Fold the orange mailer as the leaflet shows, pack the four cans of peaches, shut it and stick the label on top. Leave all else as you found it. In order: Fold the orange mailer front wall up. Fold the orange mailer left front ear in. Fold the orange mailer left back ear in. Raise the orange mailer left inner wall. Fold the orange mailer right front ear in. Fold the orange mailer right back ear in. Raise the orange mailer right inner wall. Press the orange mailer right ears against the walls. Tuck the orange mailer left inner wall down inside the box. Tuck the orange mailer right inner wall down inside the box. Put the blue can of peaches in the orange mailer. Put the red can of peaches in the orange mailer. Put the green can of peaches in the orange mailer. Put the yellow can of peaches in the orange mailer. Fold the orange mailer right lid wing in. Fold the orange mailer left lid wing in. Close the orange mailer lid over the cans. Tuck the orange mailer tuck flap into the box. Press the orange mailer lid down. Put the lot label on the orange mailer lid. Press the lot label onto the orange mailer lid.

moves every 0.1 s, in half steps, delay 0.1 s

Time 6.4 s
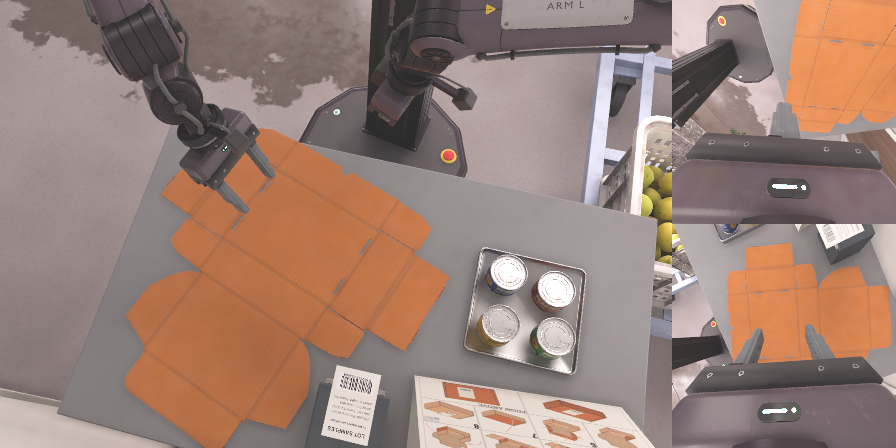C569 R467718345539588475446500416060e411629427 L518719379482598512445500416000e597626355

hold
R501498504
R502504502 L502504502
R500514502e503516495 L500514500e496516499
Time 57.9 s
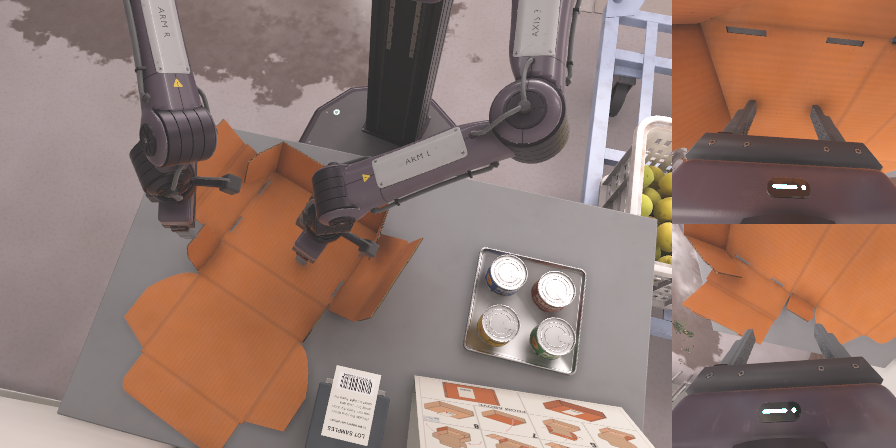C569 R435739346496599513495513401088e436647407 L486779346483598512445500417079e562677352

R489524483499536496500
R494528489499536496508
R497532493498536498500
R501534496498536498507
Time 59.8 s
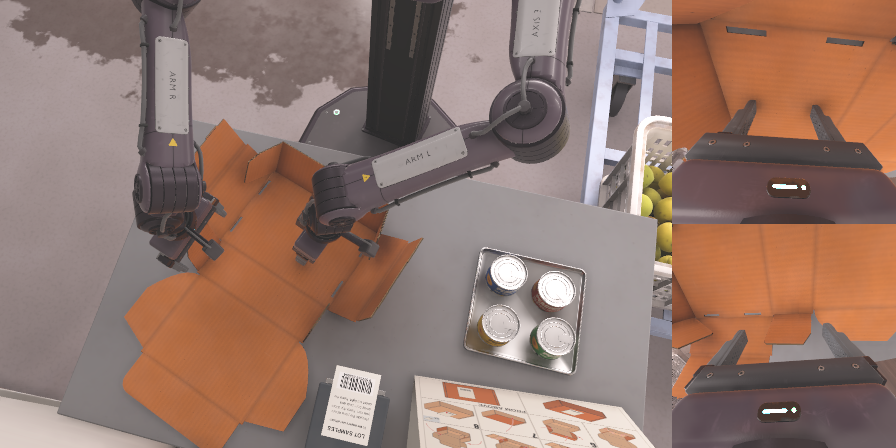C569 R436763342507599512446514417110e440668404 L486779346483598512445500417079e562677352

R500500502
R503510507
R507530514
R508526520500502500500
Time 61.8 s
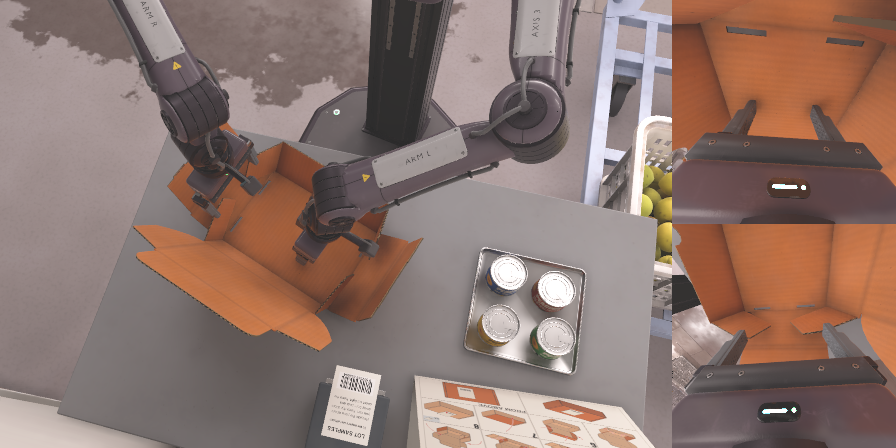C569 R451757366504600506445508417110e415657421 L486779346483598512445500417079e562677352

R504518509490500506500
R505524507500500500460
R503528505500500498465
R503528505500500500463
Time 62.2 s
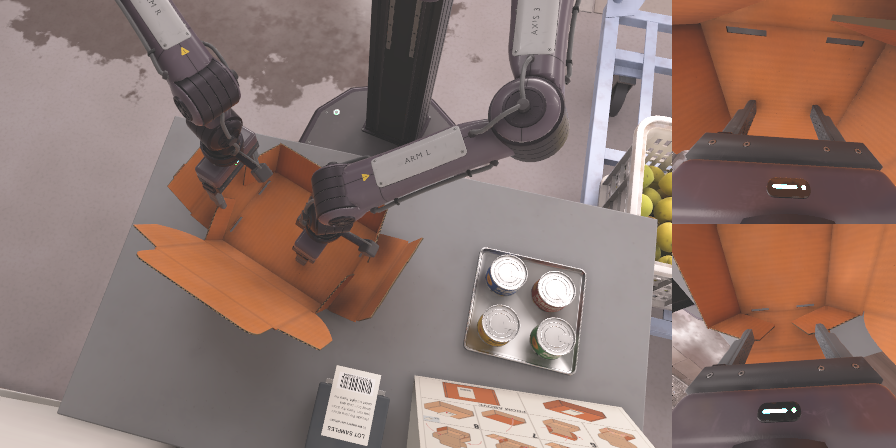C569 R451759368500600500445500417075e414658422 L486779346483598512444500417079e562677352

R501528504
R501528504502500498478
R501526504
R500522502500500500489
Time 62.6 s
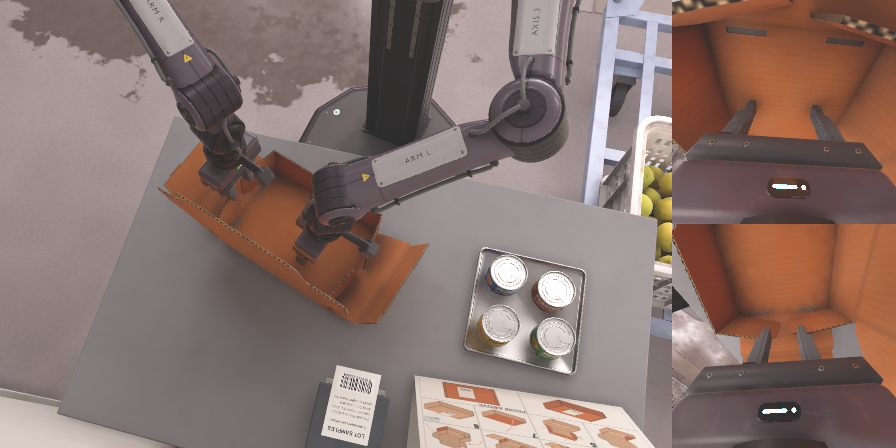C569 R452763368500600500445500417030e415659422 L486779346483598512444500417079e562677352

R502524500
R508520493
R517520487500500498503
R524520483500500498508
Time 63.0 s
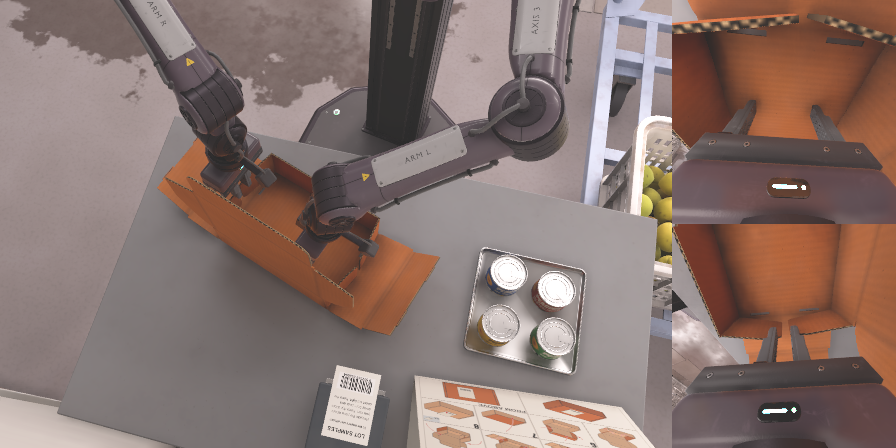C569 R453764367500600499445499417017e416660420 L486779346483598511444500417079e562677352

R529524482
R528526484502500500512
R523530487
R516530491
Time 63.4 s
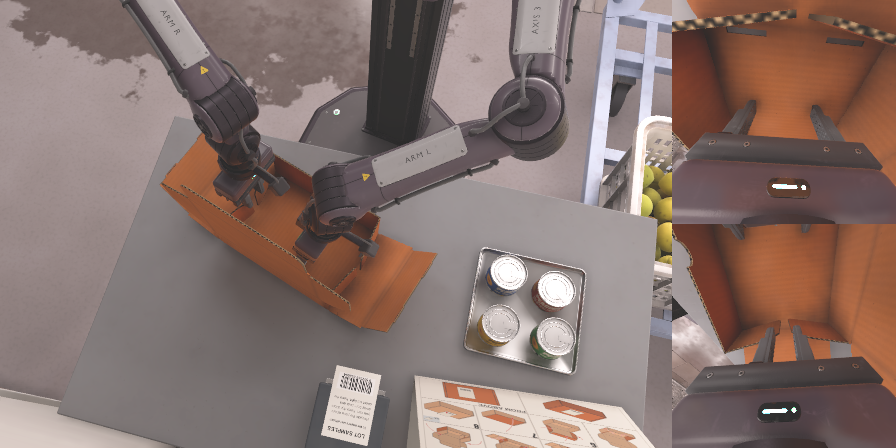C569 R460764363500600499445499417027e421662415 L486779346482598512444500417079e562677352

hold
hold
hold
L513482497
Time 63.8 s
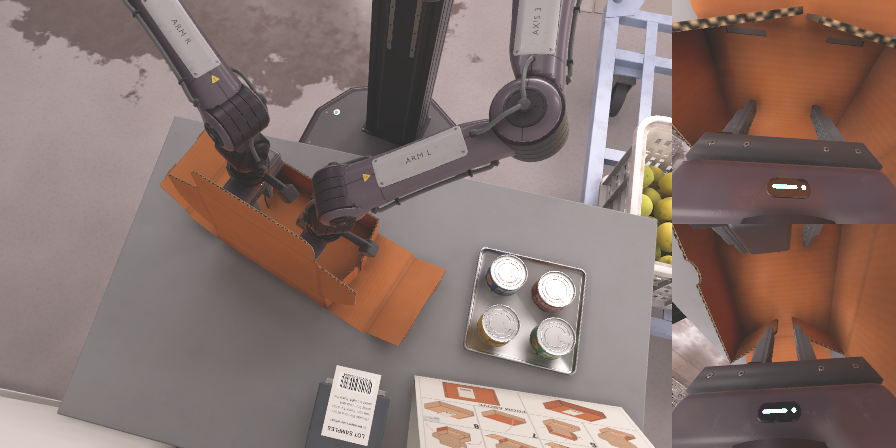C569 R462765361500600500445500417028e422662414 L486779346482598512444500417079e562677352

L521444490496504499494
L513430488490516500500
L511446494486528497488
L507456497484532497500
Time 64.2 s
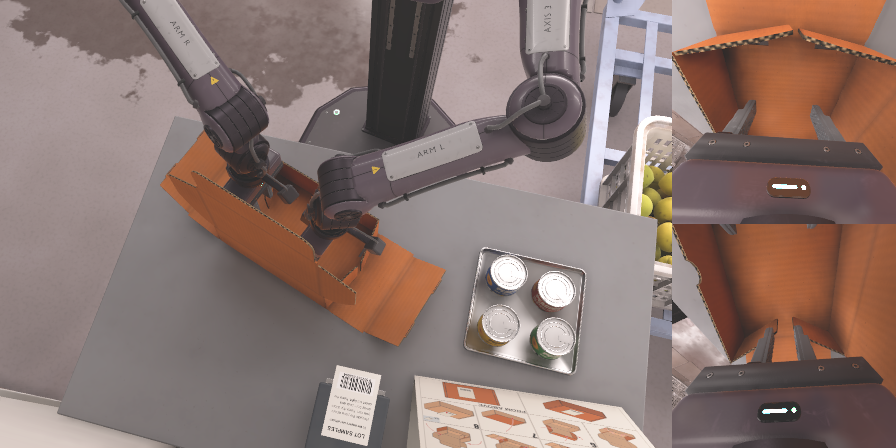C569 R462765361500600500445500417029e422662415 L489769344484598508438497422079e567669351

L507458495484532497486
L510460494484532497500
L510460492484532497493
L515464489484532497500
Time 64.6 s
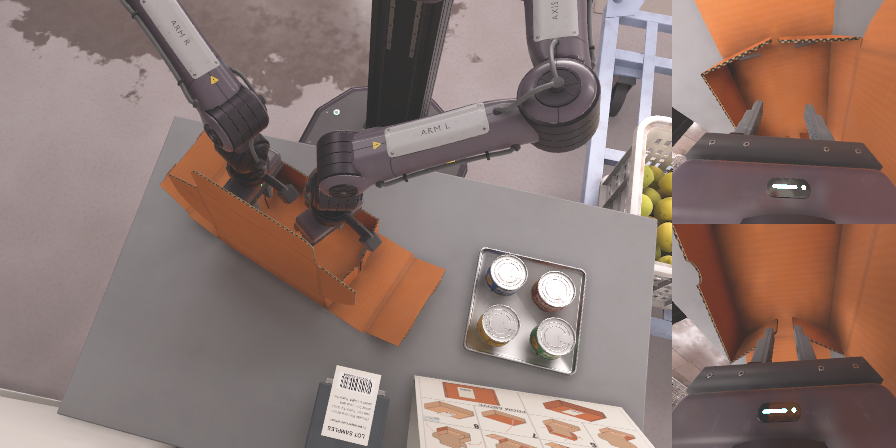C569 R462765361500600500445500417029e422662415 L491759343487599500420490440053e568662350

L520468484484532497494
L525476481484532497500
L529482478484532497493
L532490476484532497500e522474503
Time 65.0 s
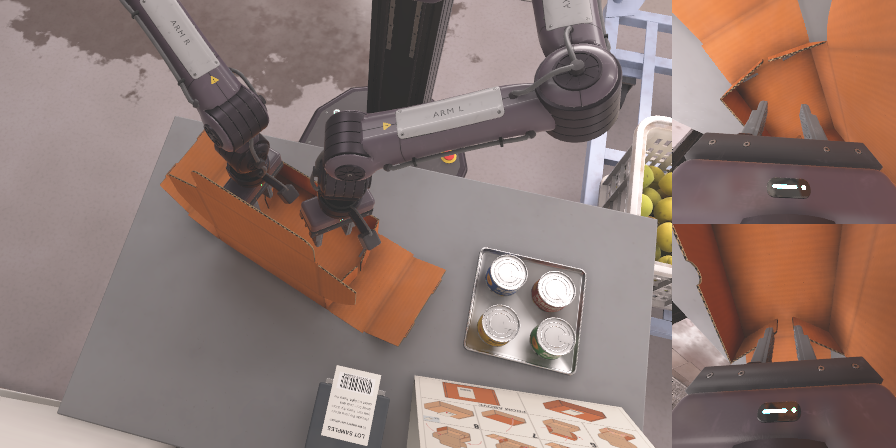C569 R462765361500600500445500417029e422662415 L496753339489599491408486464040e573656350

Re505506497 L532494476484532497494e524478503
L532498476484532497500
L532500476484532497493
L532500474484532497500
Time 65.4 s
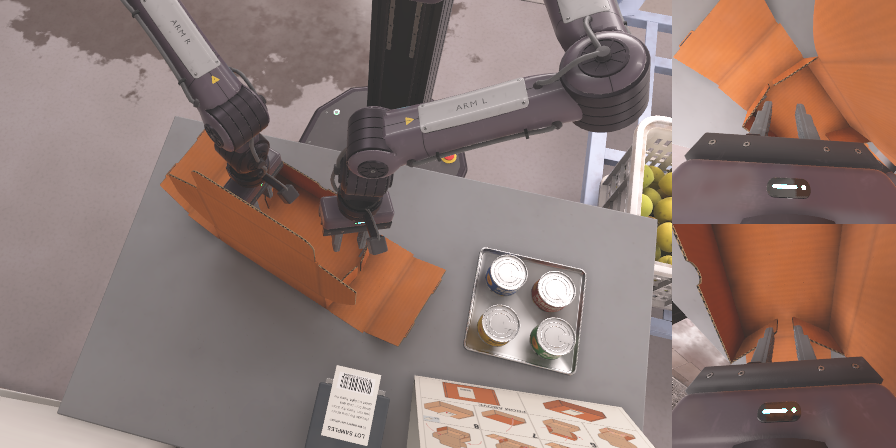C569 R462765361501600500445500417028e422662414 L504752334488598482402486489028e580652351

L532502474484532497493
L532506476484532497500
L530514476484532497494
L523524478484532497500
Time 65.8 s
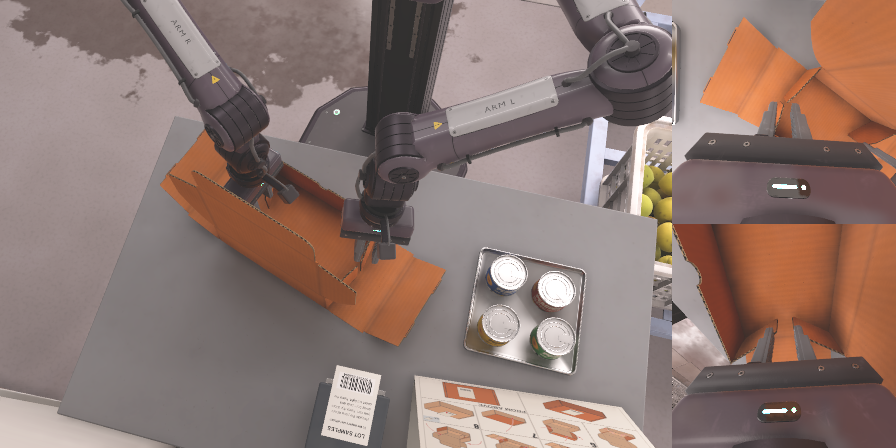C569 R462765361500600500445500417029e422662414 L512753328485595474402489516014e588652353

L516532481482530498495
L507536487482530498500e520534500
L499540494484532497493e516542500
L497542495484532497500e508532500
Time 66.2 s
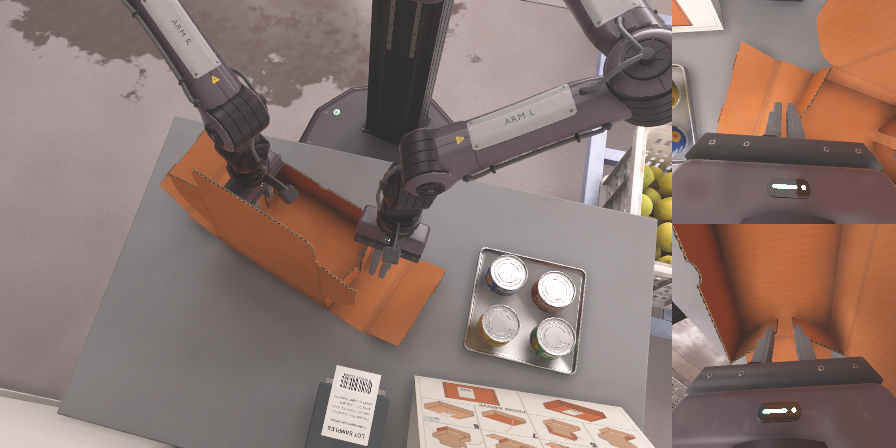C569 R462765361500600500445500417029e422662414 L515760324480592466408494540000e592658353

L493540496484530497500e504532499
L484536507490518498500e498540498
L476532517498506502500
L466520523
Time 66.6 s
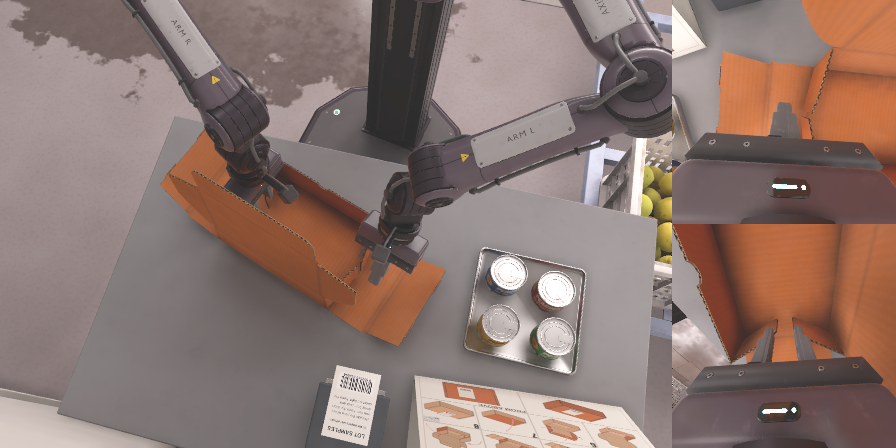C569 R462765361500600500445500417029e422662414 L513769325475589462417500555000e592665353

L460504526
L459500530
L458494532500502500510
L481462520
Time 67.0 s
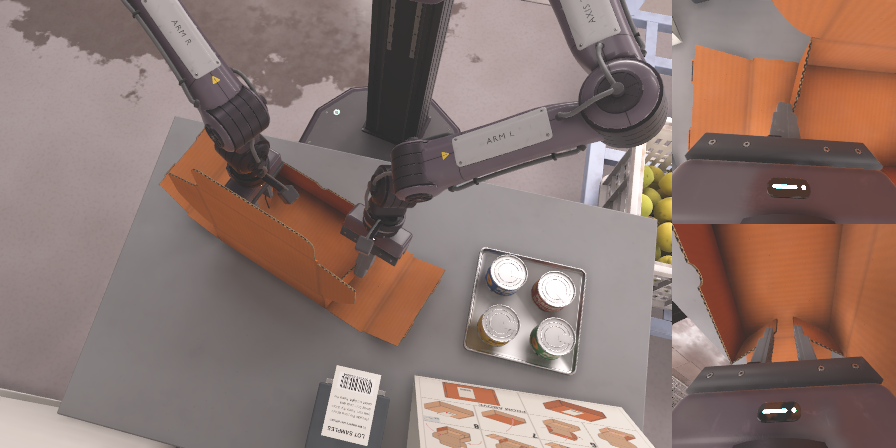C569 R461765361500600501445501417031e422662414 L506770329475589461416501555000e585666351

L507422508502500500520
L531402490
L545406481500500500519e560452517
L552414470e566456525
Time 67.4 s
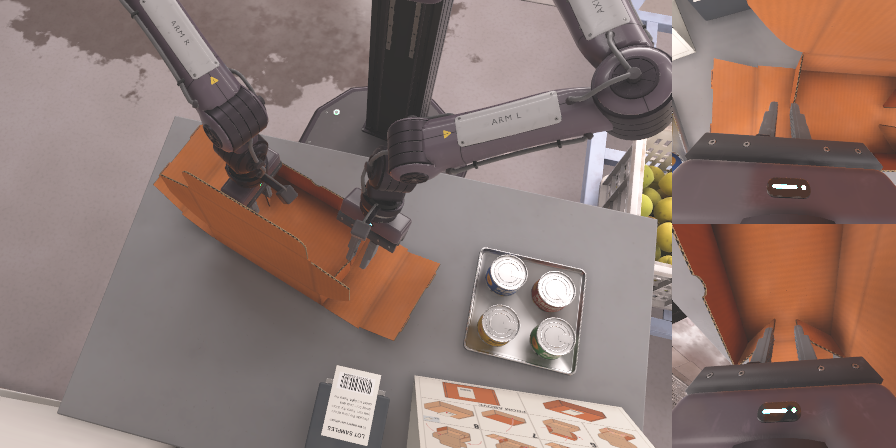C569 R461765362500600501445501417030e422662414 L509754329475589462417500556027e595657354

L556426461502500500510e565466529
L563450448
L569478437500500500510
L570504431
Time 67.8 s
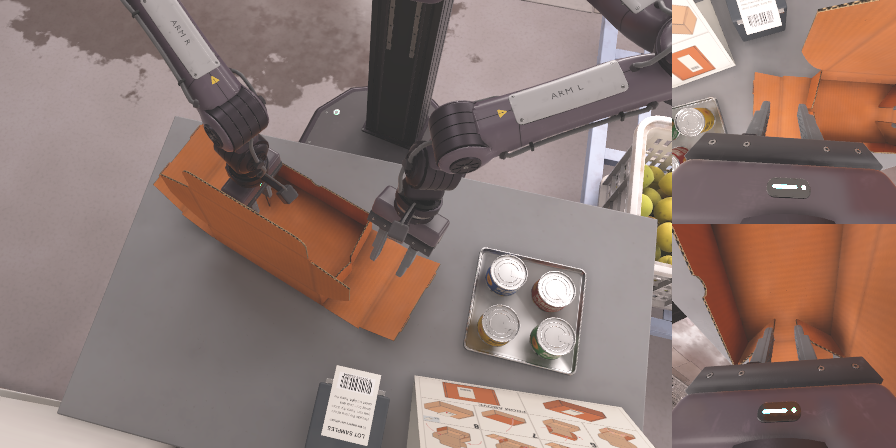C569 R461765362500600501445501417030e422662414 L522741319474589463417500556046e610653361

L565518436
L539516461
hold
hold
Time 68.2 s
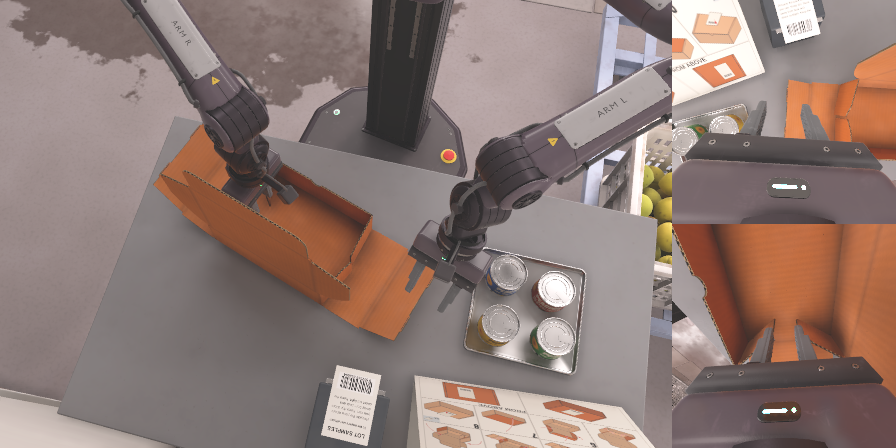C569 R461765362500600501445501417030e422662414 L534743308474589463417499556050e615656364

hold
hold
L500500500
R497518503498500502500 L497516505503500503503
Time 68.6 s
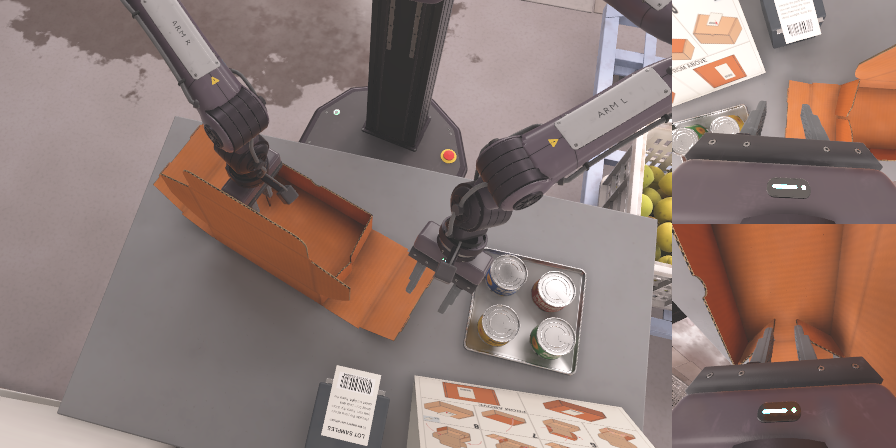C569 R461765362500600501445501417030e422662414 L534743309474589462417500556050e615656364

R497518503495500503500 L494544517512500509500
R497516503495500503500 L491564525519500514507
R497516503495500503500 L491568525521498517500
R497516503493500503500 L492566525520498519504e497522497
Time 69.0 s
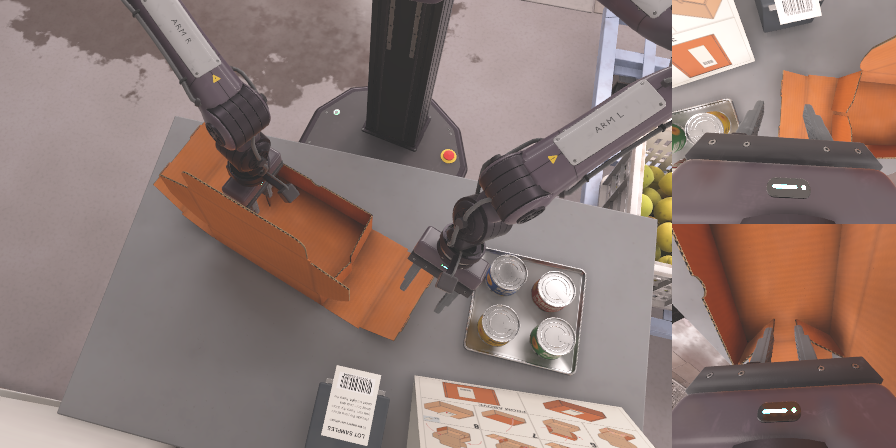C569 R461765362499600499445498417030e422662415 L532756313466590473417485554057e615661364

R497516503493500503500 L492568527521500517500
L486564519516500512500
L476556507
L472534504502500502500
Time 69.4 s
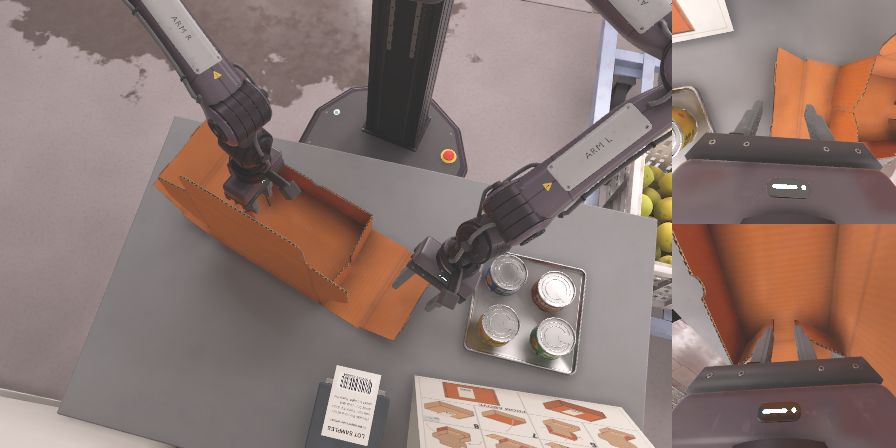C569 R461765362498600496445496417030e421661415 L529770316458589483419471551061e611666361

L473504510501500504500
L478480518503500507500
R497518503498500502500 L485470521503500507500
L492474517503500505500
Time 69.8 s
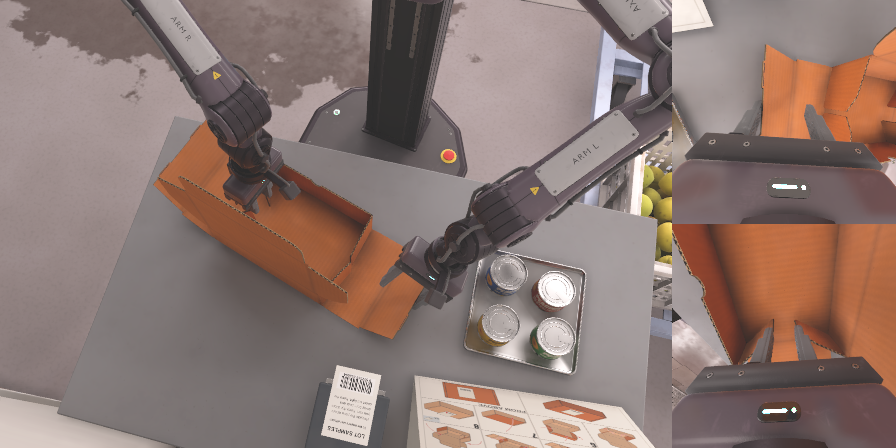C569 R461765362497600496445496417030e422661415 L524768319454587485420467551061e611666361

L496488509
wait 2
L498498502500500500460
L498498502500500500460
L500498502500500500460
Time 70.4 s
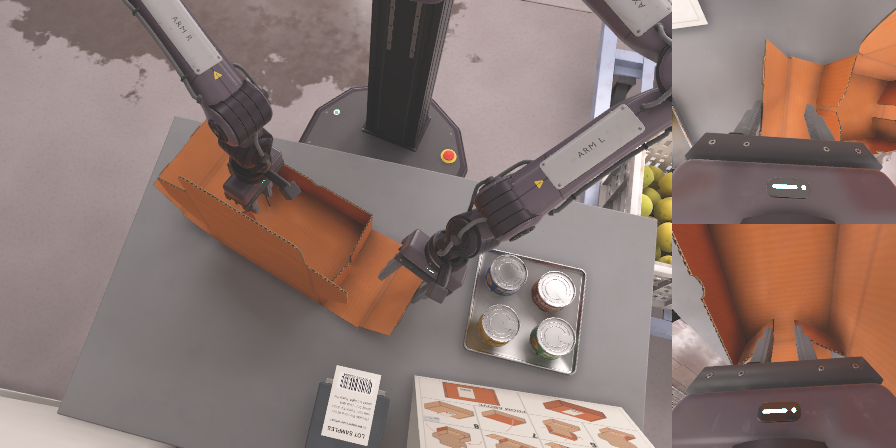C569 R461765362497600496445495417030e422661415 L524766320453587485421466551061e612666362

hold
hold
L498500502500500500460
L498500502500500500463
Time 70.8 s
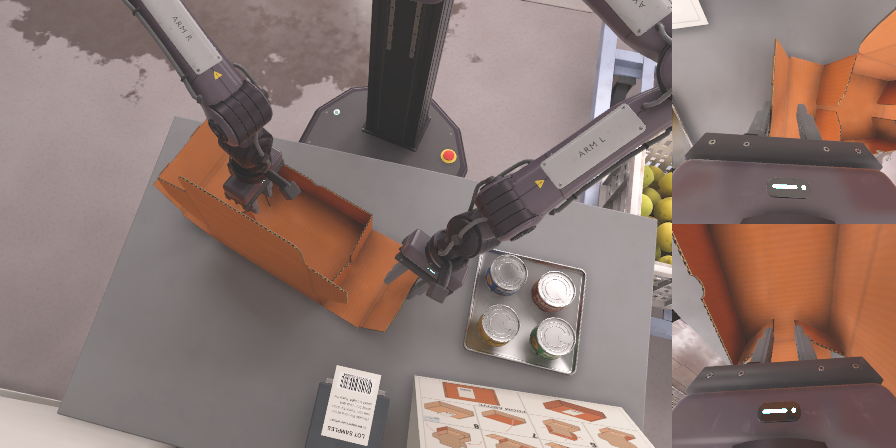C569 R461765362497600496445495417030e422661415 L524766320453587485421466551023e612666362

hold
hold
hold
hold
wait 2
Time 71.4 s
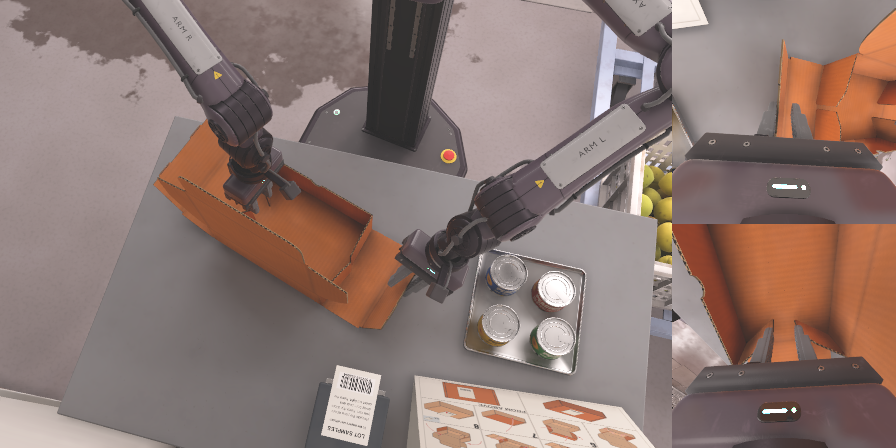C569 R461765362497600496445495417030e422661415 L524766320453587486421466551006e612666362

hold
hold
hold
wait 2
L495480503494500490500
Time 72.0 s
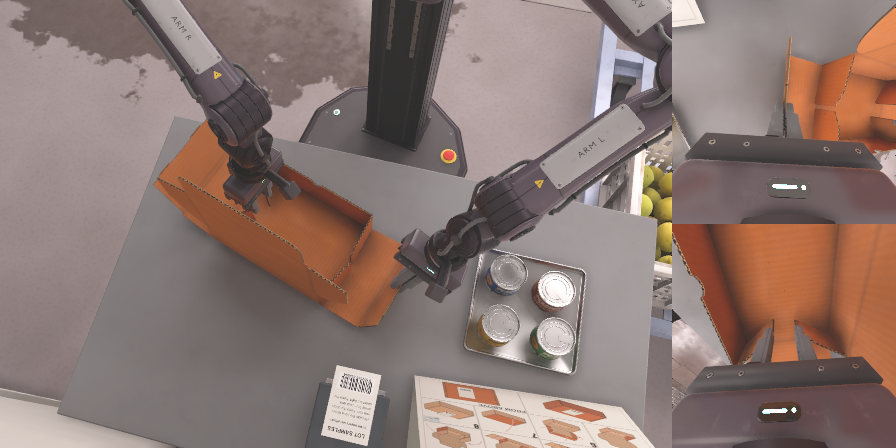C569 R461765362497600496445495417030e422661415 L524766320452587486421465551003e612666362

L490462508489498483500
L485454511488500481500
L481458512488500481500e470470485
L479460514488500481500
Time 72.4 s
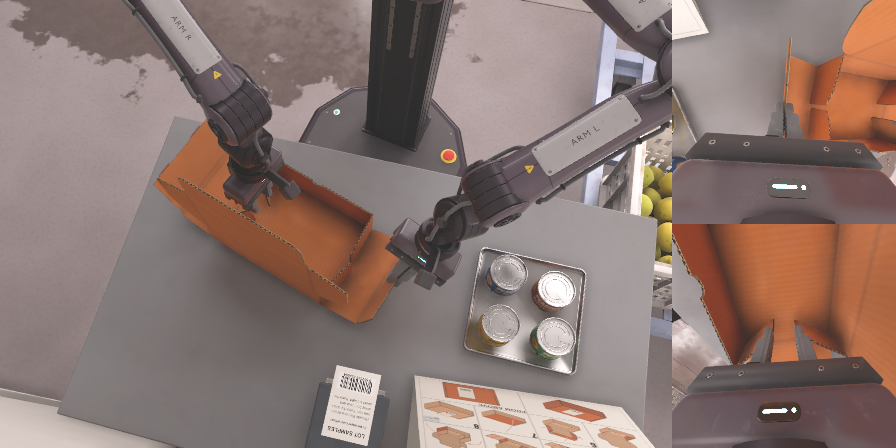C569 R461765362497600496445496417030e422661415 L521759323462590480418477552003e609661360

L474462517487500483500
L471464518487500483500
L467466519487500483500
L464470523487500483500
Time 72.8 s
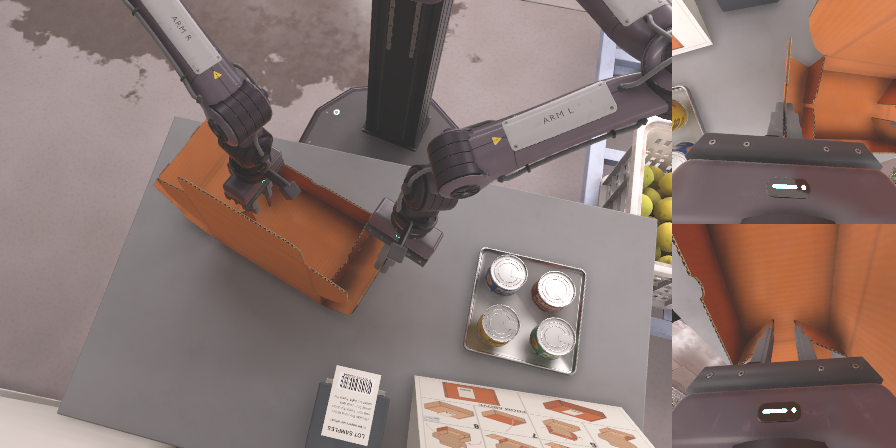C569 R461765362497600496445495417030e422661415 L515751326474592472416492553002e599656355

L462476524487500483500
L460480526489500483500
L457482527489500485500
L457488527489500485500e407484494
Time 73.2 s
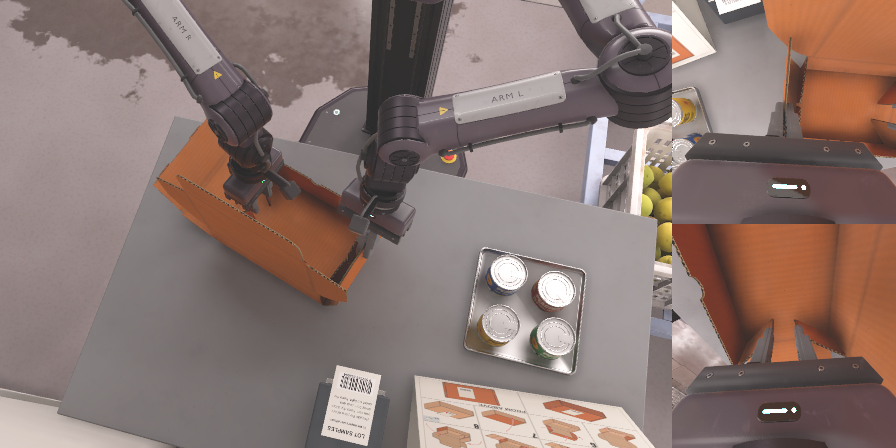C569 R461765362497600496445495417030e422661415 L507747331486592464416508553002e581652351

L457496527491500486520
L471498518
L488498508498500498500
hold
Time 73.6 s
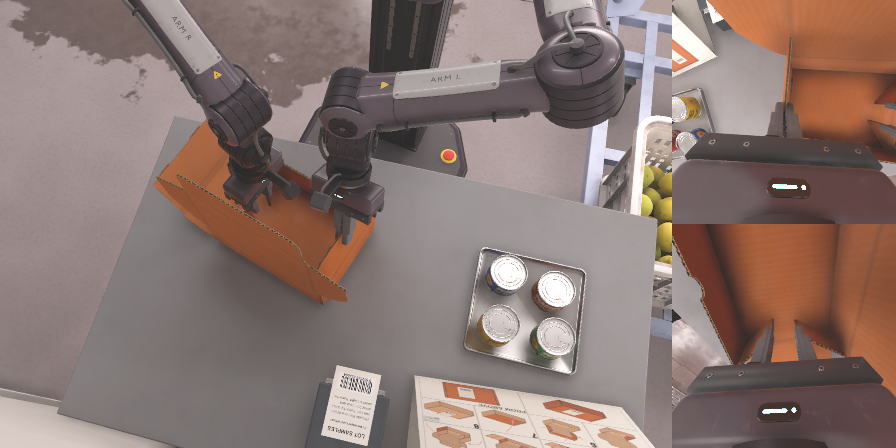C569 R461765362497600496445496417030e422661415 L500746336495591459417519552002e568651351

hold
hold
hold
hold
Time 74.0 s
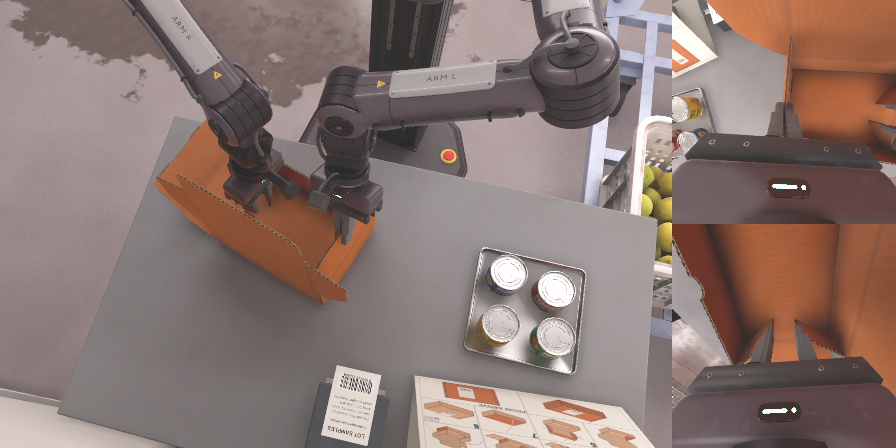C569 R461765361497600496445495417030e422661415 L500746336495591459417519552005e568651351

hold
hold
L504496499502502502507
L526466485501502506500
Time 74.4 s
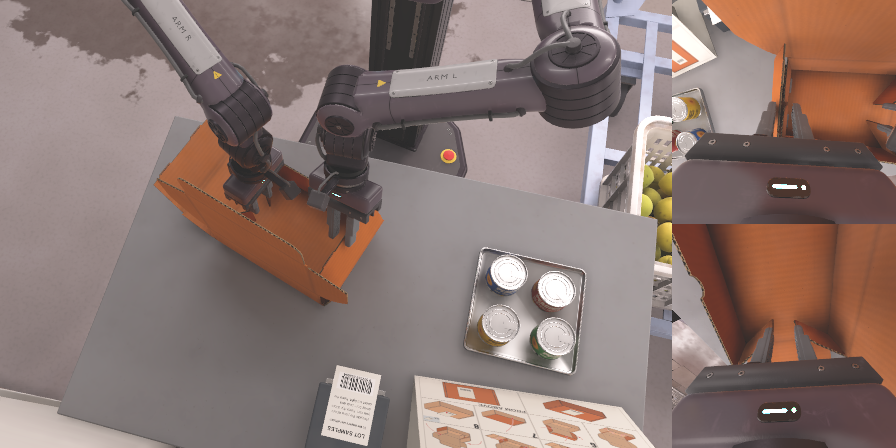C569 R461765361497600496445495417030e422661415 L500746336494591459417518553029e569650351

L548438468502500511506
L568444453503500513500
L578466445503500513507
L581496440501500513500e610516528
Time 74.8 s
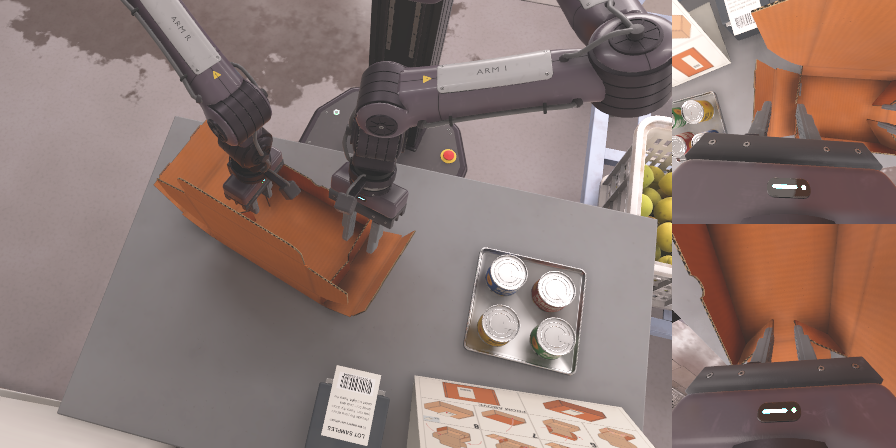C569 R461765361497600496445495417029e421661415 L511735328486591461416511553042e593648355

L577520437501500513507e601522534
L571540438501502513500
L562546442501500513500
L536530465
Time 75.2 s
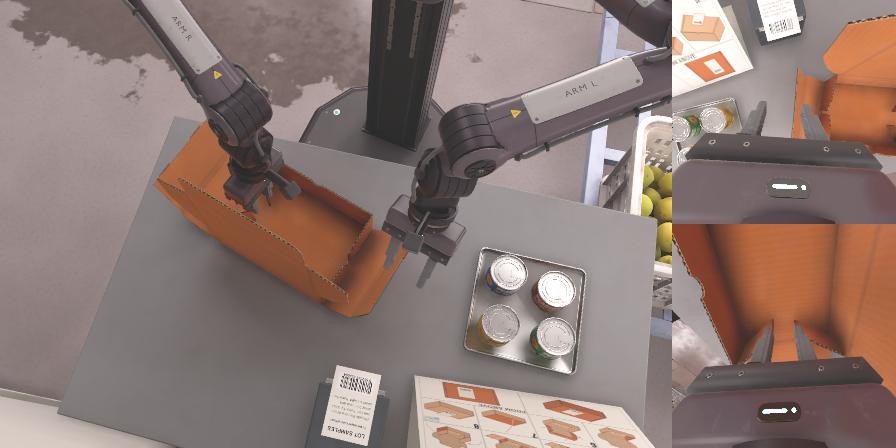C569 R461765361497600496445495417030e421661415 L528741314477590462416502554050e612654362

L510510490
hold
L497498503
L500500502
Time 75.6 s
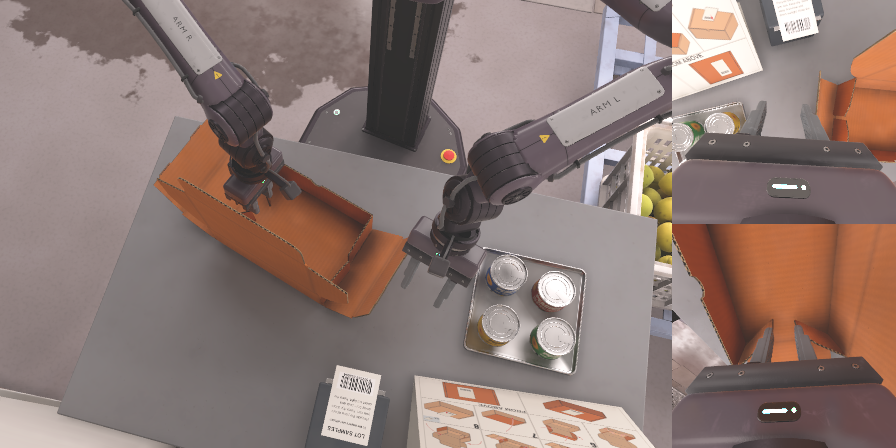C569 R461765361497600496445495417030e422661415 L531743311476589462415500553050e614655363

L491532496
L476572489
L459562501
L445518525
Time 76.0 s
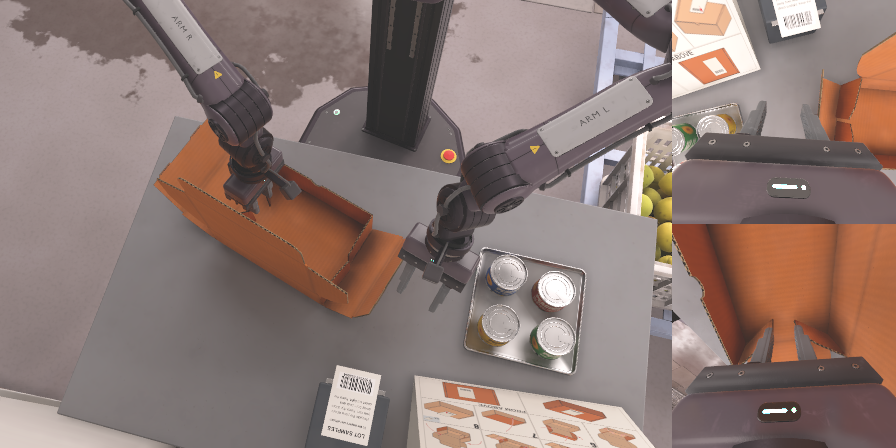C569 R461765361497600496445495417030e421661415 L529753310476589462415500553050e607659359

L438488540e453490480
L435484545
L435490545
L433498545500502500500
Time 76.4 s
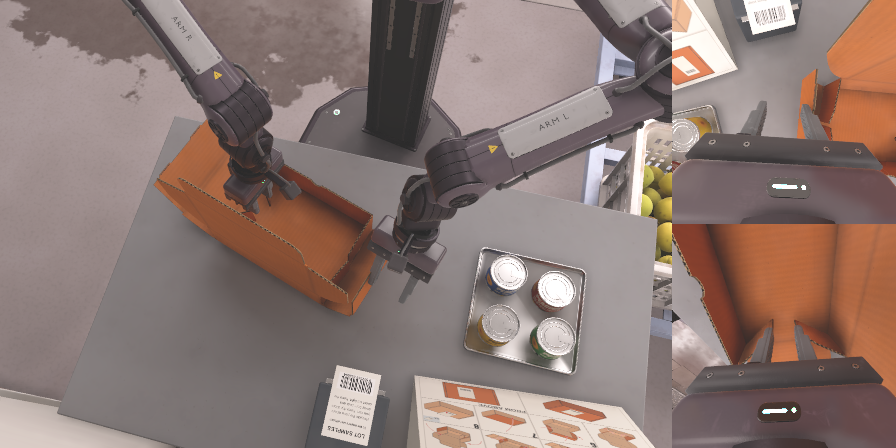C569 R461765361497600496445495417030e422661415 L515751317476589461415500553049e597657355

L435504543
L435512543
L442526541
L449540536
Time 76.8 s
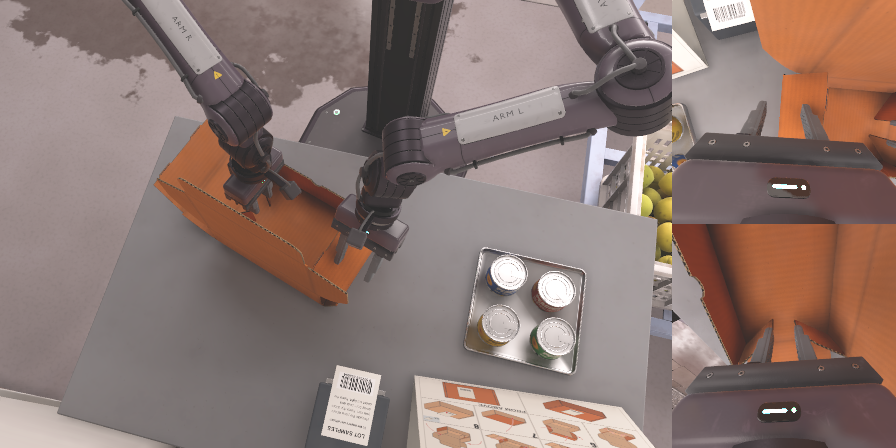C569 R461765361497600496445495417030e422661415 L501753326475589462416500554050e584659351

L469548522e452522494
L488550508
L500550500
L503552497
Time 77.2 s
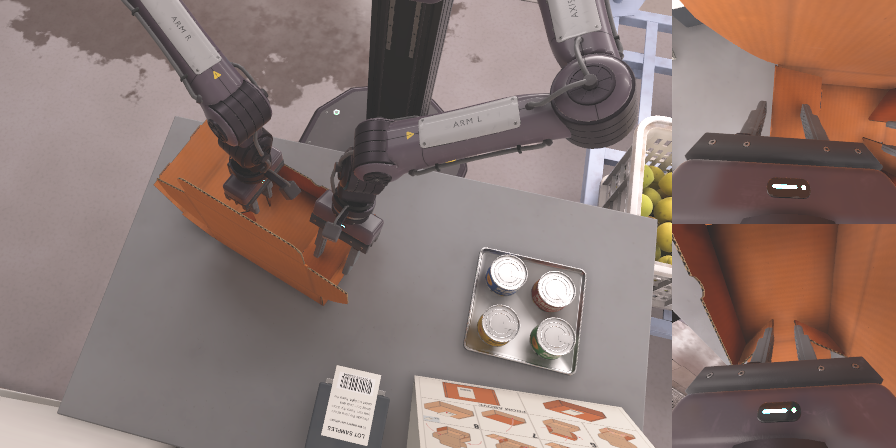C569 R461765361497600496445495417029e422661415 L495763330475589461416500553050e577665350

L508552492
L514546485
L515532487
L510514492
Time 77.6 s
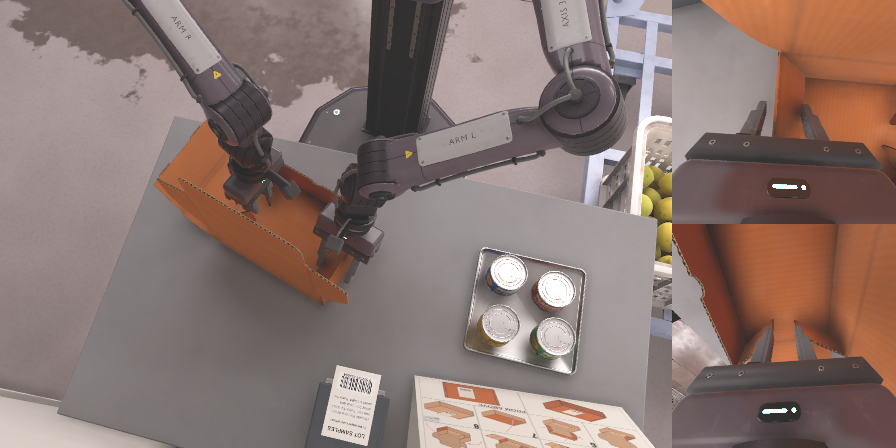C569 R461765361497600496445495417029e422661415 L496773328475589462416500554050e577669351

hold
L507506495500500498460
L507506495498500498460
L507506495498500498460
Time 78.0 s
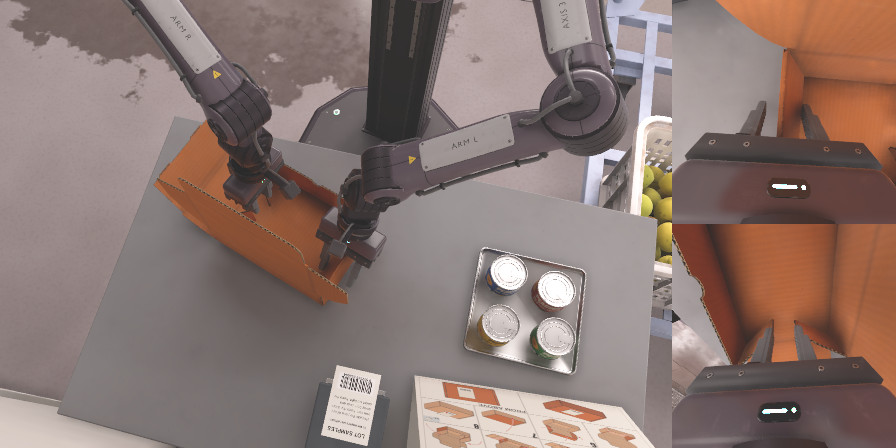C569 R461765361498600496445495417029e422661415 L497774328475589462416499554050e577669351

hold
L510502492496498499464
hold
L508500493496498499500
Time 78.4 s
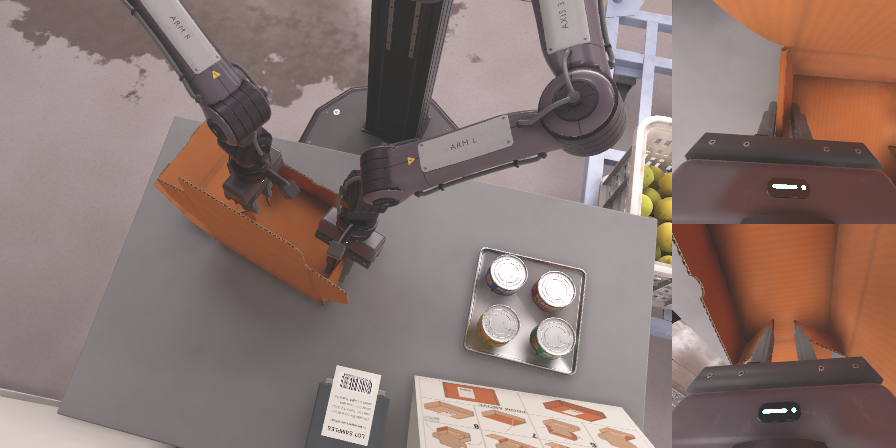C569 R461765361498600496445495417029e422661415 L497774328475590463416499554017e577670351

hold
hold
hold
hold
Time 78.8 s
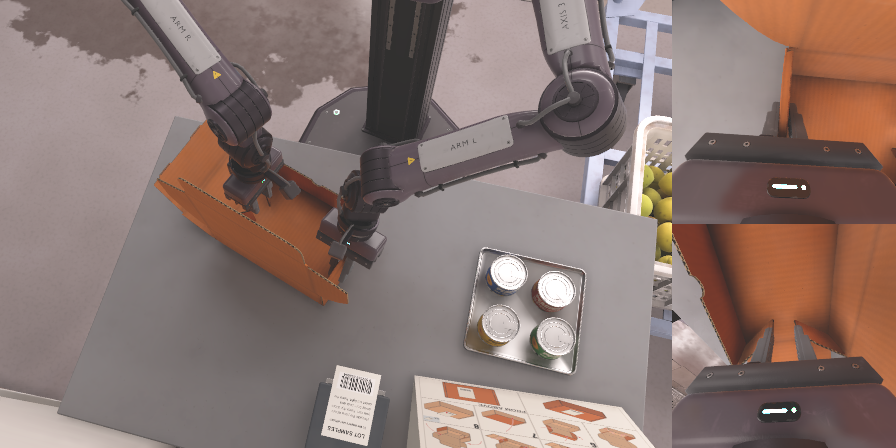C569 R461765361498600496445495417029e422661415 L497774328476590463415500553011e577670351

L503500497
hold
hold
hold
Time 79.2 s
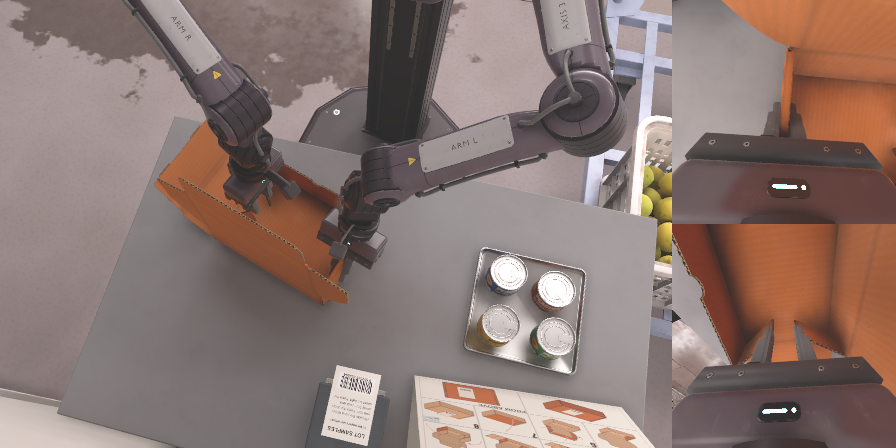C569 R461765361498600496445495417029e422661415 L497774328476589462416500554009e577670351

hold
hold
hold
L500506498498500502507
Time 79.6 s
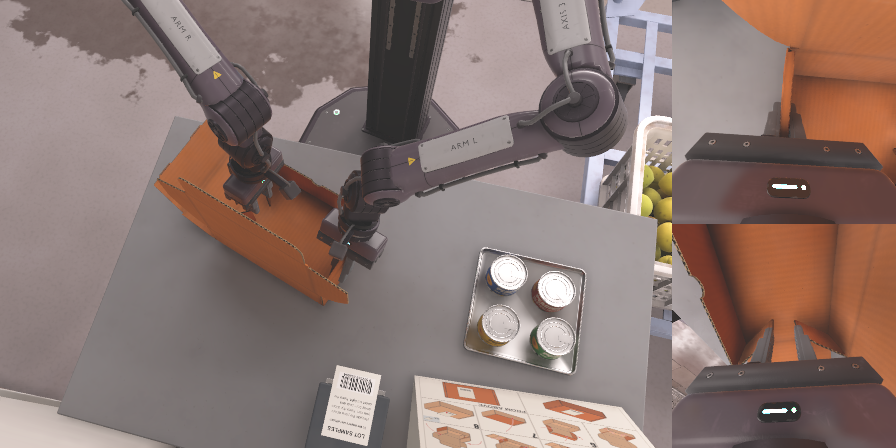C569 R461765361498600496445495417029e422661415 L497775328476589462416500554009e577670351

L502512498
L502518498
R497518503 L502524498
L502530498500500500507
